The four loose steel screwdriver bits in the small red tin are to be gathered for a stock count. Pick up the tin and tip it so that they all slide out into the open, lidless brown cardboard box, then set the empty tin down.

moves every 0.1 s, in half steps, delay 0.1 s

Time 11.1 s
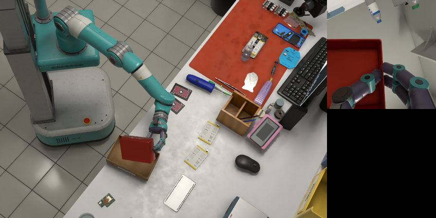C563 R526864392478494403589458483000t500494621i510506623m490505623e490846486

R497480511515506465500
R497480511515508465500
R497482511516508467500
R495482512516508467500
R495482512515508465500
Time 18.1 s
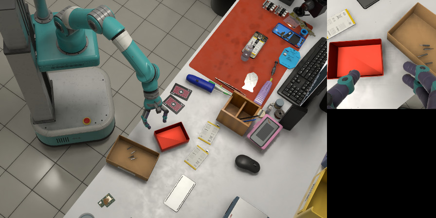C563 R529873423521583448407500463055t500465622i510534623m490534623e472806495

hold
hold
hold
hold
hold
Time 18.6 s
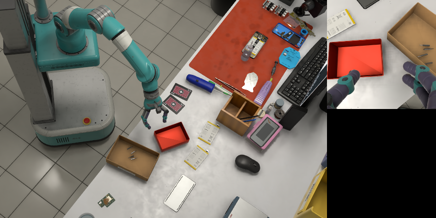C563 R529874423521583448407500463055t500465622i510534623m490534623e472806495

done
